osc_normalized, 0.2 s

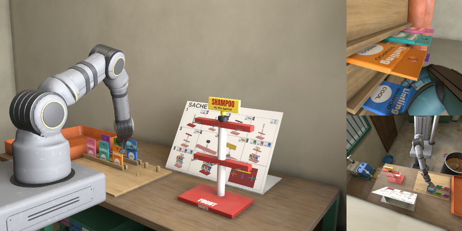R 602 248 74, 74 -2 -67, 3 100 0, 53, tips 13 7 105, 18 73 105, 3 71 105. Base. Camera -361 -738 481, 77 61 -19, 62 -78 1

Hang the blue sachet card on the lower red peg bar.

[-0.049, -0.004, 0.104, 0.000, 0.000, 0.000, 0.07, 0.000, 0.000, 0.000, 0.000, 0.000, 0.000, 0.000, 0.000, 0.000, 0.000, 0.000, 0.000]
